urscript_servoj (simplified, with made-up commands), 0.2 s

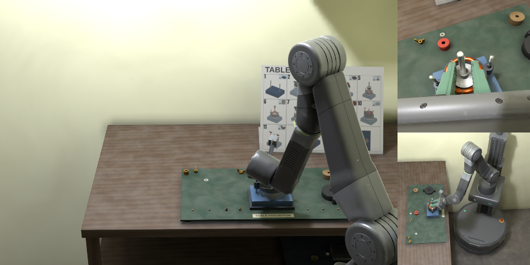R joints 31 39 121 -110 44 -23, 400 -347 953, 7 -80 -59, -100 -9 0, 22. Torso joints 472. Camera 20 1298 1965, 31 -83 -46, -94 -35 0
servoj([0.5380, 0.6731, 2.1174, -1.9247, 0.7730, -0.4070])
rq_move(204)
set_torso([0.472])

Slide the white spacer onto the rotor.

servoj([0.5375, 0.6746, 2.1168, -1.9258, 0.7758, -0.4060])
rq_move(197)
